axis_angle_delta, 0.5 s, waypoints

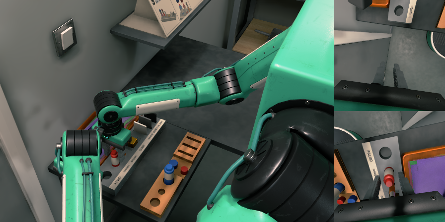R 566 -26 74, 0 0 -100, 100 0 0, 43. L 535 178 175, 26 -1 -96, -96 1 -26, 20. Base. Camera 102 526 947, 33 -64 -69, -88 -47 2

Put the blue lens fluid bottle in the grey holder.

right position: 0.0 0.0 4.4; rotation: -0.01 -0.04 1.00 0.5; gripper: 4.6
left position: 0.0 0.0 0.0; rotation: 0.96 -0.28 0.03 0.1
base: 0.0 0.0 0.0
